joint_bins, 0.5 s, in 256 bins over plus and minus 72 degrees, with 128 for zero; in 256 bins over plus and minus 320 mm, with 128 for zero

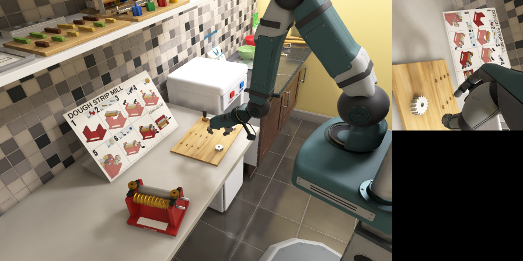R joints -9 32 143 -48 -36, 498 64 951, 39 -29 -87, 79 60 15, 23, tips 15 21 124, 15 73 125, 7 43 74. Torso joints 722. Base. Camera -51 699 1585, 59 -55 -59, -72 -69 -8

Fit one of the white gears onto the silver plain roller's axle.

151 149 120 102 82 60 128 128 128 128 128 128 128 128 128 128 128 128 128
